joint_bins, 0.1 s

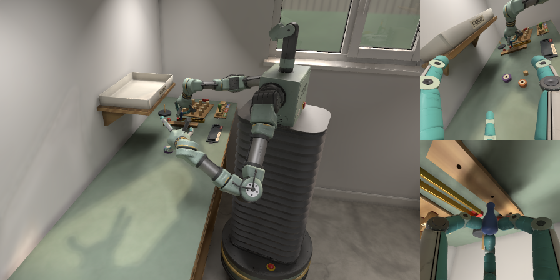R joints 67 18 -68 73 73 -103 40, 677 -146 74, 41 -14 -90, 71 66 23, 22, tips 0 -21 133, 17 12 132, -13 8 130. L joints -13 42 39 119 -93 78 -156, 409 359 239, 68 -71 -17, -71 -70 4, 142, tips 0 82 147, 71 -41 147, -71 -41 147. Torso joints 377. Base. Camera -248 1394 875, 37 -79 -48, -90 -43 2

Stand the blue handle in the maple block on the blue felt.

127 138 130 138 131 129 120 13 128 128 128 128 128 128 128 128 128 128 128 128 128 128 128 128 255 128 128 128 128 128 128 128 128 128 128 128 128 128
